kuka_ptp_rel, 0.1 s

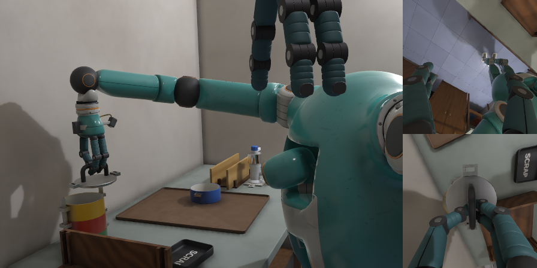R joints 97 59 -68 65 94 -100 -105, 580 -306 221, -2 -1 -100, -68 73 0, 0, tips 0 -3 144, 12 3 145, -12 3 145. L joints 25 131 13 94 -45 110 -71, 302 409 451, 0 0 -100, 0 -100 0, 126, tips 0 75 145, 12 -74 147, -12 -74 147. Torso joints 471. Base. Camera 418 744 454, -12 -98 -15, -99 13 -4

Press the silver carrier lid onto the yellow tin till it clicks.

R: PTP_REL {A1 0.78, A2 -2.65, A3 -0.49, A4 -4.49, A5 -0.66, A6 0.16, A7 -3.90}
L: PTP_REL {A1 0.06, A2 0.02, A3 0.01, A4 0.04, A5 0.03, A6 0.01, A7 0.05}
